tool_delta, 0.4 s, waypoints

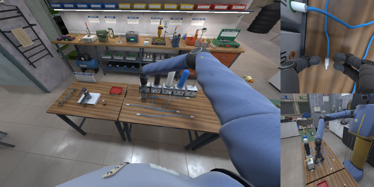R 36 832 717, 0 100 0, -2 0 -100, 35, tips 0 -30 159, 15 28 160, -15 28 160. Base. Camera 858, 0 74 68, 100 0 0

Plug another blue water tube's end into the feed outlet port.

R499501525500500502488t500504500i500492500m500492500 B500500500
